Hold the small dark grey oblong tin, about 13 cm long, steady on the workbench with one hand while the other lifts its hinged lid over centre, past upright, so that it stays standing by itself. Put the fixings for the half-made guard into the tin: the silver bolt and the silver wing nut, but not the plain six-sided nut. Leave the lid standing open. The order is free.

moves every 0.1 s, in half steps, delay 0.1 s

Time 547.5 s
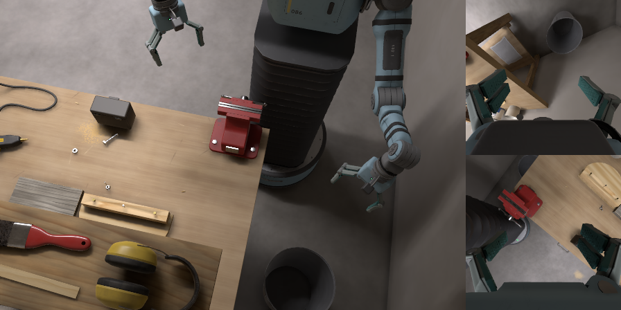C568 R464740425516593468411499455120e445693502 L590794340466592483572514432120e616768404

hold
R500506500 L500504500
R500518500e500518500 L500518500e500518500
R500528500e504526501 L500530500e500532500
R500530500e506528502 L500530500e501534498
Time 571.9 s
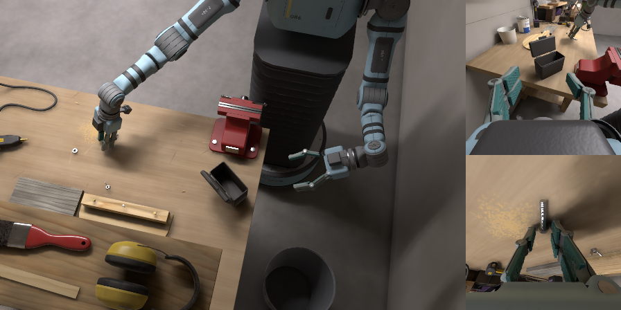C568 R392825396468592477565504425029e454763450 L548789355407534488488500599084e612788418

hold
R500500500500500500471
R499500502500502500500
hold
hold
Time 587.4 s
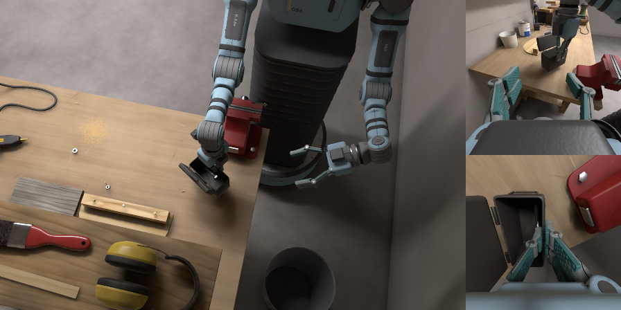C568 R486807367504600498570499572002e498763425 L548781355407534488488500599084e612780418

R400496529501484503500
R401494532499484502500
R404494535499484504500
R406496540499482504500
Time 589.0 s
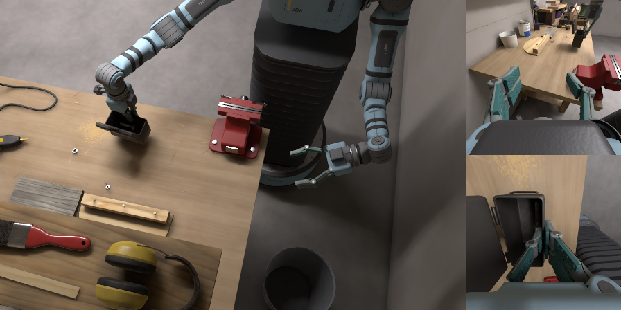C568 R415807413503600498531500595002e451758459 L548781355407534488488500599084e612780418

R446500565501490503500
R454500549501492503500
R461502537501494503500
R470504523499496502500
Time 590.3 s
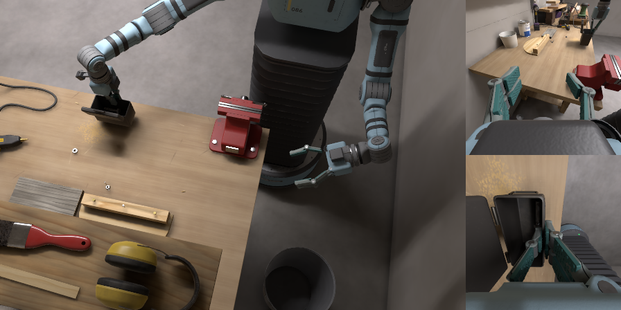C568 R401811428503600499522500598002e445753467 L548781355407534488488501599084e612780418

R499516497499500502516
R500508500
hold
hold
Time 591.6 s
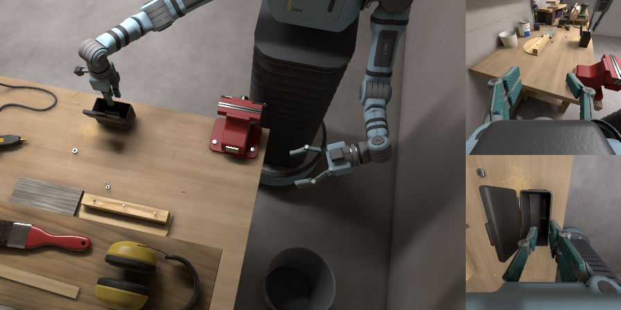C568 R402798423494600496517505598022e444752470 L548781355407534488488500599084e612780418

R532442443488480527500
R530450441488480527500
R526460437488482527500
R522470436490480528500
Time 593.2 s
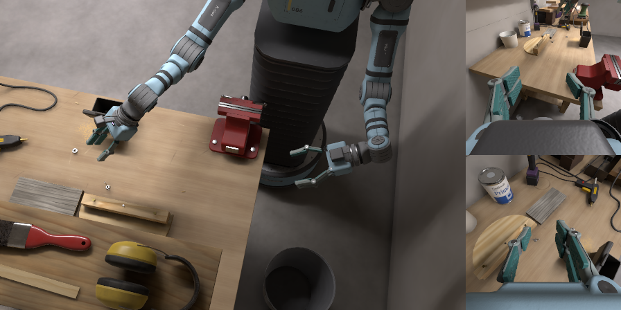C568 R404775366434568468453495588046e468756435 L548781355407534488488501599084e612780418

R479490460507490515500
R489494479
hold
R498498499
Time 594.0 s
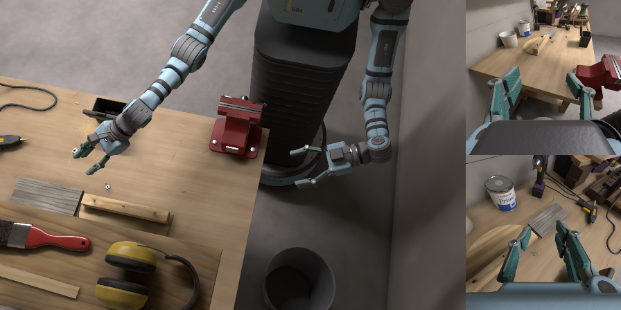C568 R399774357429563467448485584046e470744427 L548781355407534488488500599084e612780418

R499506502 L500506500
R499518502e499520502 L500518500e500518500
R502532501e500536500 L499532502e500534500
R502546501e500548500 L502546501e500548500
R499550497e500546500 L501550498e502546501
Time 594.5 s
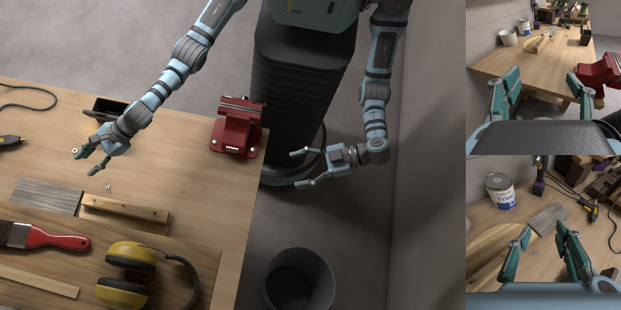C568 R399778357429563467448485584046e470748428 L548785355407534488488500599084e612784418

R498556499e500548500 L500556500e499548502
R500548500e500548500 L499548502e499548502
R502542501e500546500 L500544500e500546500
R502542501e500544500 L502542501e500544500
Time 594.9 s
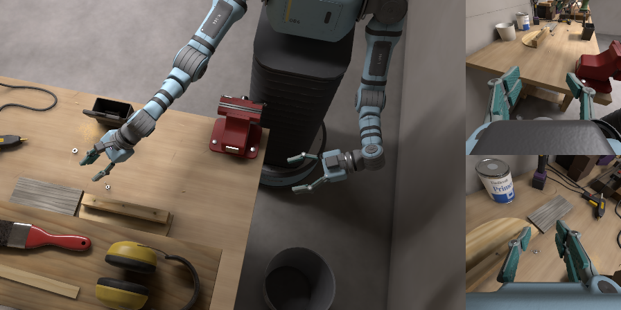C568 R399789357429563467448485584046e470757428 L548796355407534488488500599084e612794418

R500544500e500544500 L502544501e500544500
R500540500e500544500 L500542500e500544500
R500544500e500546500 L500544500e500544500
R500544500e500544500 L500542500e500542500
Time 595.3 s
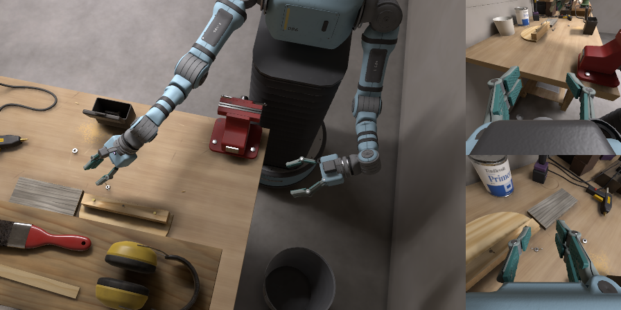C568 R399798357429563467448485584046e470767427 L548805355407534488488500599084e612803418

R499544502e500544500 L500544500e500542500
R500540500e500544500 L500540500e500542500
R500540500e500542500 L500540500e500542500
R500536500e500542500 L502538501e500542500
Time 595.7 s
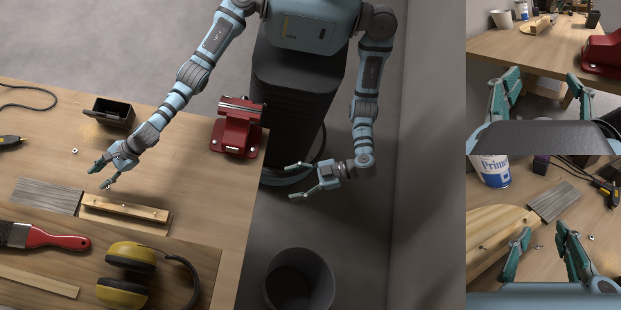C568 R399807357429563467448485584046e470776428 L548814355407534488488500599084e612812418

R500528500e500540500 L499530502e501540498
R500516500e500526500 L500516500e499526497
Re500508500 Le501506498
hold
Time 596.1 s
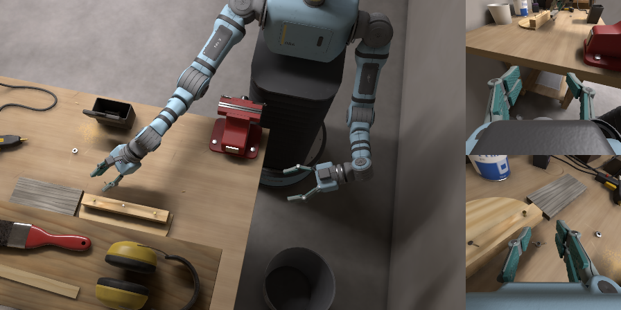C568 R399813357429563467448485584046e470784427 L548821355407534488488500599084e612820418

L501500503
hold
hold
R503518499500494500504
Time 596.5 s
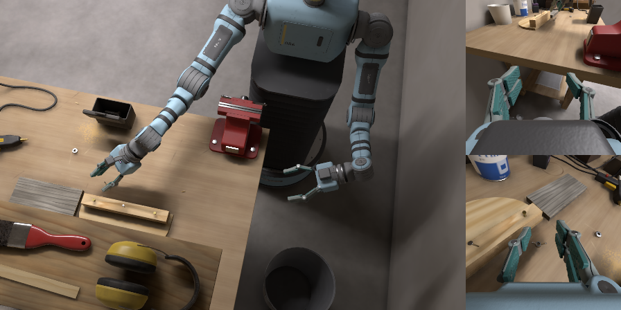C568 R399813357429563467448485584046e470783427 L548820355407534488488500599084e612820418

R503534497501490498505
R503540499499492497500
R503536499499494497500
R502534501
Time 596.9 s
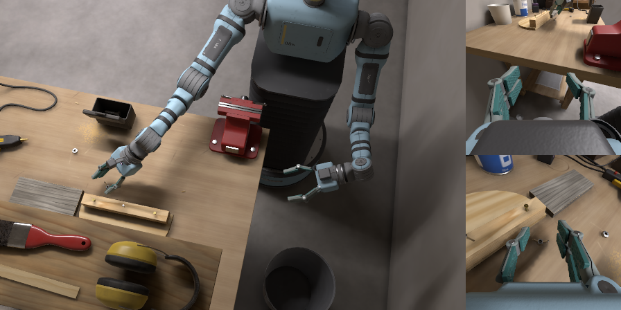C568 R399819357431563464444485581051e469786429 L548820355407534488488500599084e612820418

R500528500
R500516500
hold
hold
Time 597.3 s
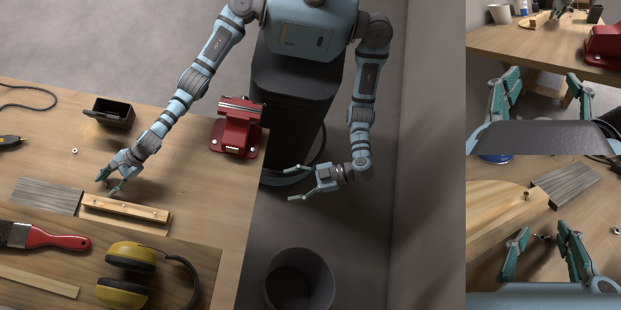C568 R399824356432564463442486580051e470787429 L548820355407534488488500599084e612820418

hold
R500498500500500500482 L500500500
hold
R500498500
hold
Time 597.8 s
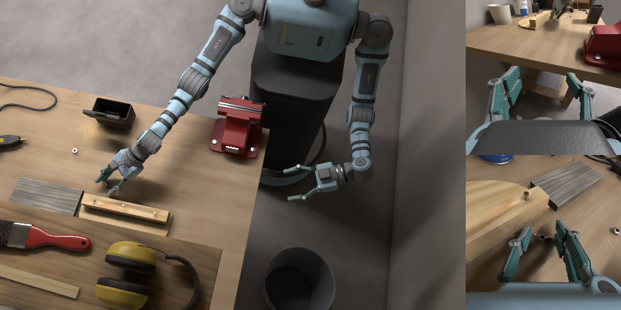C568 R399824356432564463442486580037e469787429 L548820355407534488488500599084e612820418

hold
R500500500500502500496
hold
hold
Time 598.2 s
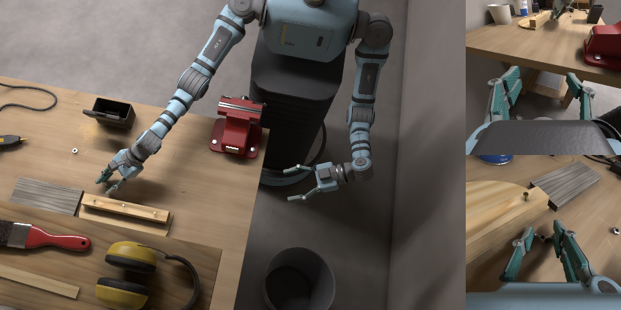C568 R399824356432564463443486581036e470787429 L548820355407534488488500599084e612820418

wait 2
R502492501e499498502 L500492500e500492500
R502480501e499486502 L500480500e500480500
R500468500e499468502 L500468500e500466500
R499456502e499460502 L501458503e500460500
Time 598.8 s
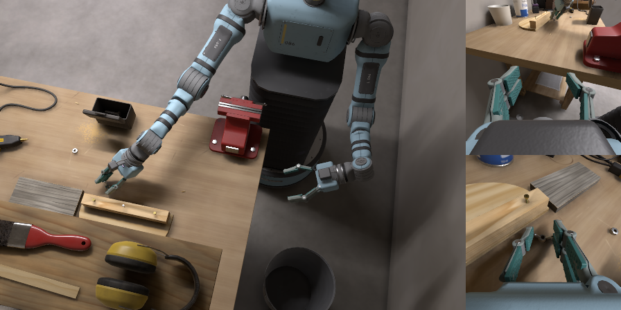C568 R399822356432564463443486581036e470785429 L548819355407534488488500599084e612818418

R499446502e499460502 L501446503e501456498
R502452501e499462502 L500452500e501458498
R500460500e500462500 L500460500e500460500
R500464500e499462502 L500466500e499462502
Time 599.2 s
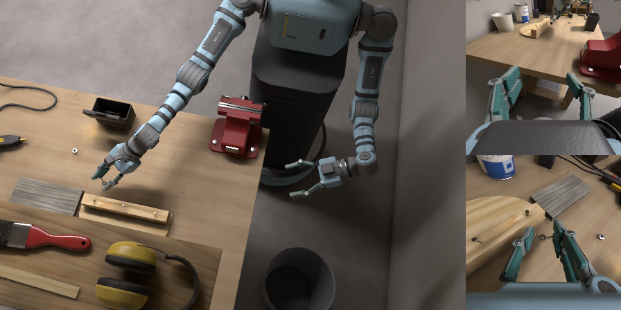C568 R399812357432564463443486581036e469777429 L548808355407534488488501599084e612810417

R500462500e499460502 L500462500e499460502
R500460500e499462502 L500460500e500460500
R500460500e499462502 L501460503e500462500
R502464501e499464502 L501466503e501464503
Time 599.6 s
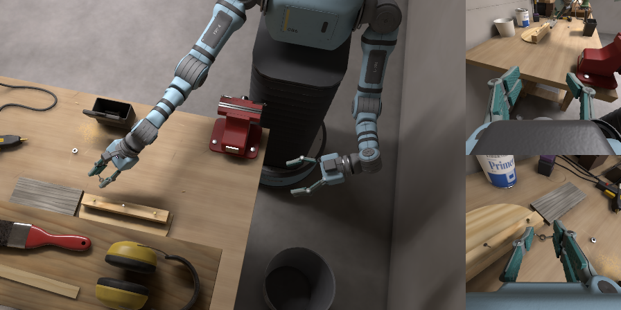C568 R399804356432564463443486581036e469768429 L548800355407534488488500599084e612801417

R500464500e499462502 L500464500e499460502
R500460500e499460502 L500460500e500458500
R500460500e499460502 L500460500e500458500
R502462501e499462502 L500462500e499460502
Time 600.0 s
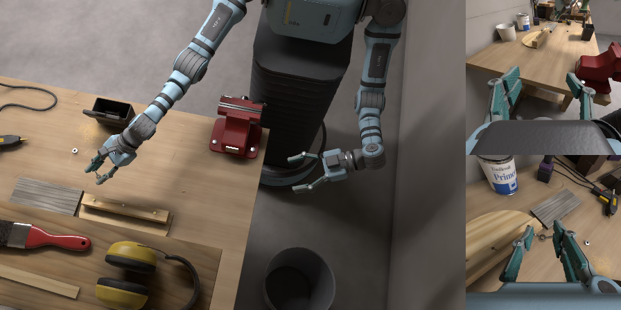C568 R399796356432564463443486581036e469760429 L548792355407534488488500599084e612793417

R500462500e499462502 L500462500e499458502
R500470500e499462502 L502470501e500462504
R500482500e500472500 L502482501e500472504
Re499488502 L500494500e499488502
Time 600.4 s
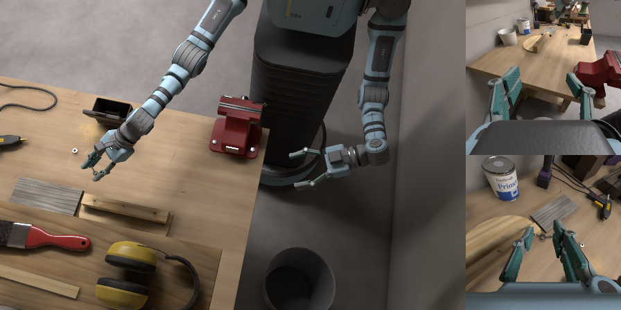C568 R399788356432564463443486581036e470752429 L548785355407534488488501599084e612785418

Le499498502
hold
hold
hold
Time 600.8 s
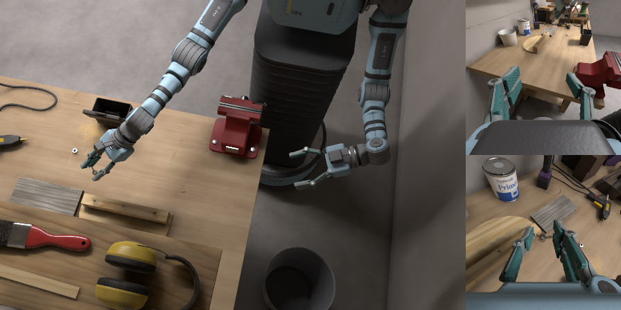C568 R399788356432564463443486581036e470750429 L548784355407534488488500599084e612783418

R501492515489510494500
R499486532478520485500
R498482546466532477500
R498478557460542470500
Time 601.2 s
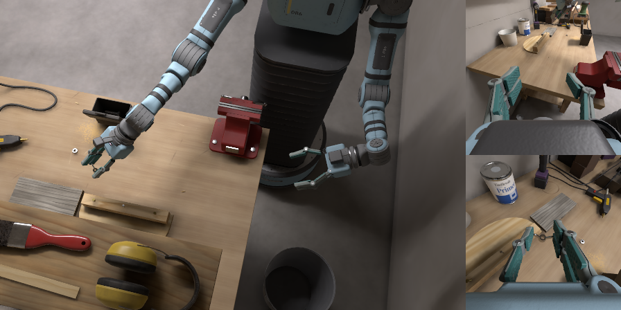C568 R399787359433564463448495585036e469755432 L548784355407534488488500599084e612783418

R497478565455546466500
R498480568454548464500
R497484565458550463500
R497488565463554463500
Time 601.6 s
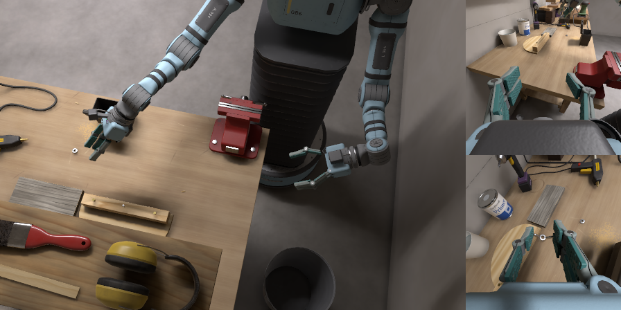C568 R399782372436567463479532593036e462763443 L548784355407534489488500599084e612783418

R497494565468554460500
R498496568468556458500
R498498568468556458500
R498500568471556457500
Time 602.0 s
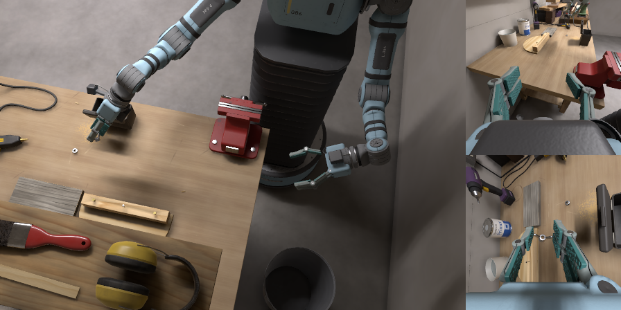C568 R399781385442575467526554580036e455763453 L548784355407534488488500599084e612783418

R498500568481560459500
R498502568489562460500
R501500566494566459500
R502502565496566460500
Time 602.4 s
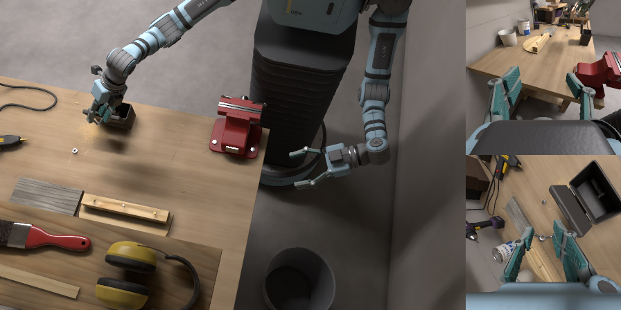C568 R399781399454585477570552550036e449759461 L548784355407534488488501599084e612783418

R500502564498566459500
R501506560498564461500
R503514555497562463500
R501528549497556467500
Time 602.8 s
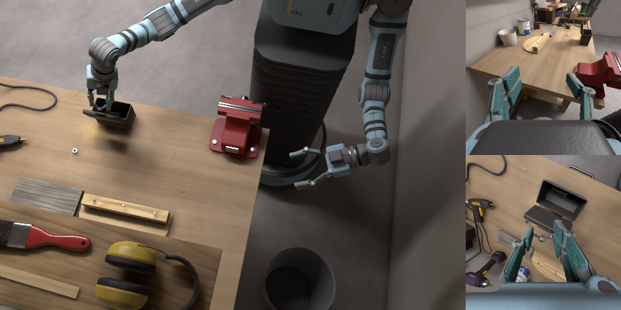C568 R399782412473596491595528509036e446753462 L548784355407534488488500599084e612783418

R501558537500538477500
R501582526502520490500
R501580515501508496500
R500558506501504498500
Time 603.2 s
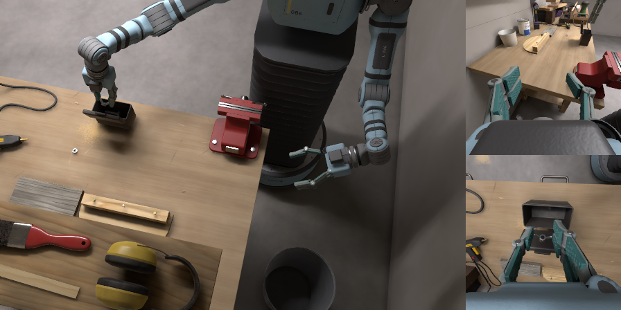C568 R399793420488599497597511481036e444753465 L548784355407534488488501599084e612783418

R501530503
hold
hold
hold
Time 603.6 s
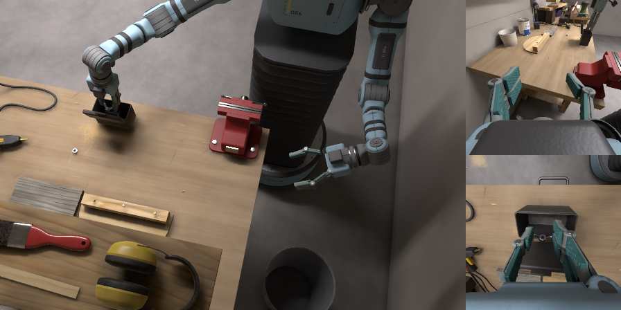C568 R399802421489599497597511479036e445756467 L548784355407534488488500599084e612783418

hold
hold
R499518497
R500538496
R500550496
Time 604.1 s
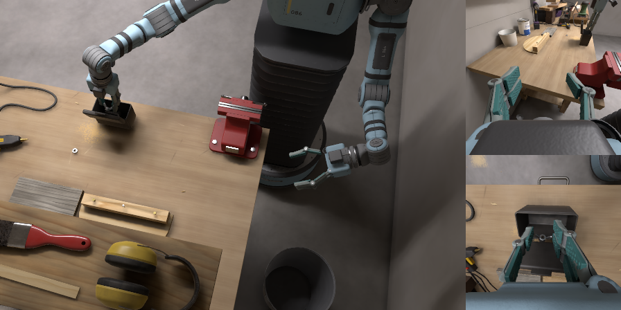C568 R399803421489599497597510479036e445756466 L548784355407534488488501599084e612783418

R501552496
R501546498
R501542498
R499536497
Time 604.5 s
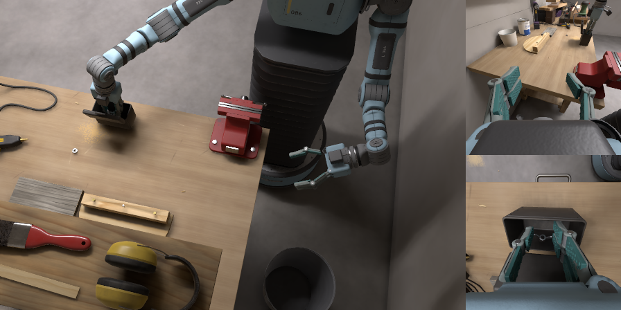C568 R399813420489599497597510479036e448759464 L548784355407534488488500599084e612783418

R499532497500500500510
R501518498500500500508
hold
hold
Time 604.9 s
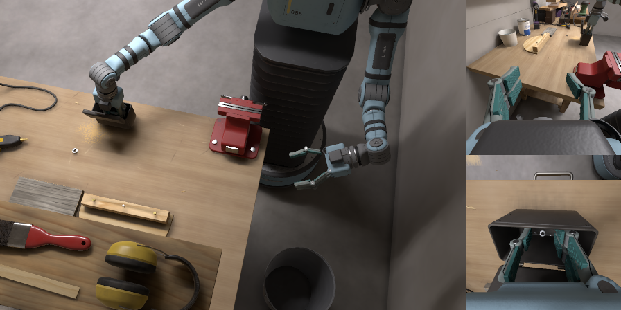C568 R399820420489599497597510479041e449760462 L548784355407534488488501599084e612783418

hold
R500500500
R500500500
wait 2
R501480503
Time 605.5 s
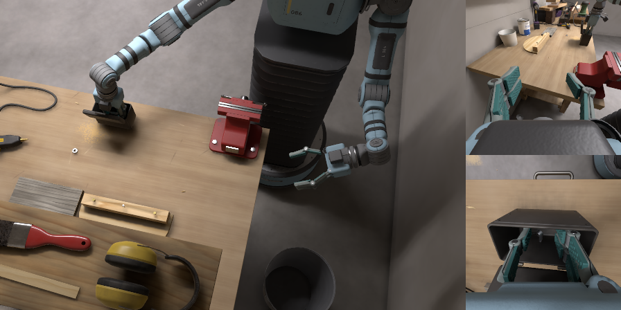C568 R399820420489599497597510479044e449761462 L548784355407534488488500599084e612783418

R501460503
R502446505502500501500
R502440507
R495426513500500500500
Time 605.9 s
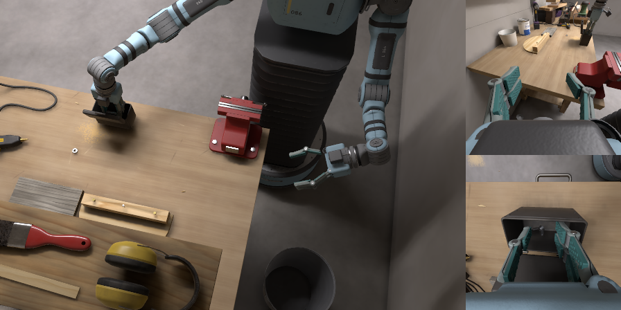C568 R399813420488599498597511479044e448759464 L548784355407534488488500599084e612783418

R487418523499500504507
R469424542497500508500
R456442561494498511529
R446456572493498514500
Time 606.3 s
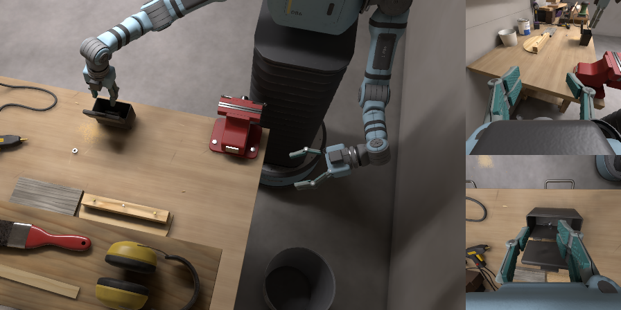C568 R395796426484599496597515479053e443754471 L548784355407534488488500599084e612783418

R449470569493498512525
R459478553496498511500
R472484535497498508500
R485490518
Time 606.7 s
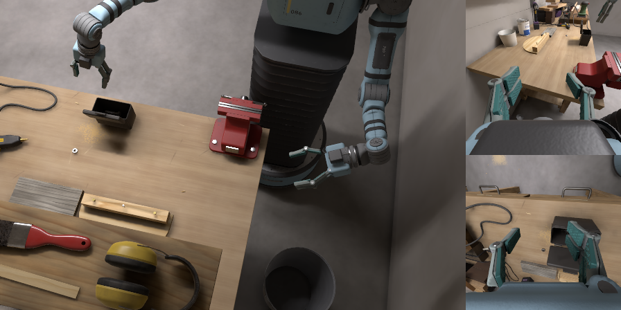C568 R385790439475596491595523479084e438742489 L548784355407534488488501599084e612783418

R496496505499500502500
hold
hold
hold
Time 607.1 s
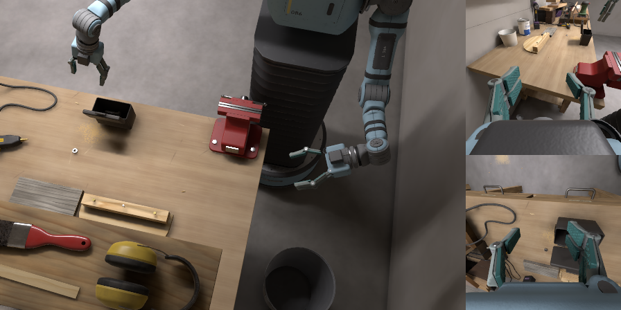C568 R384789440474596491595524479084e437737492 L548784355407534488488500599084e612783418

hold
hold
hold
hold
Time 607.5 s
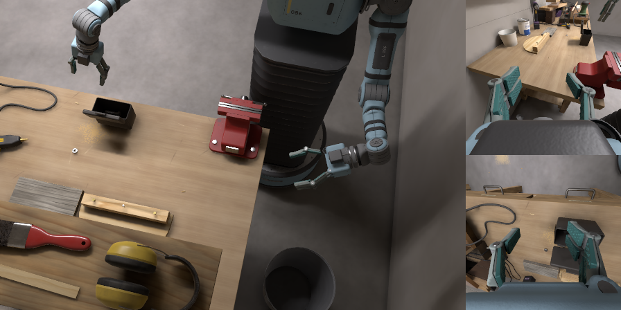C568 R384789440474596491595524480084e437737492 L548784355407534488488501599084e612783418

hold
hold
hold
hold
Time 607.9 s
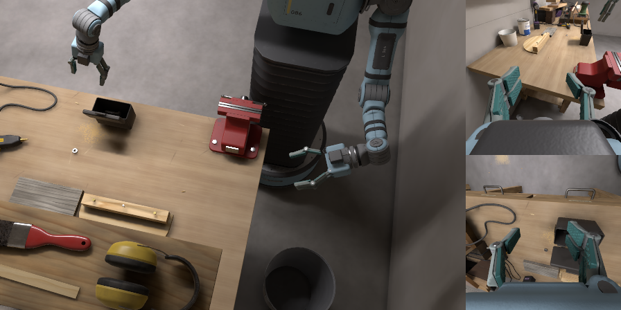C568 R384789440474596491595524480084e437737492 L548784355407534488488500599084e612783418

done
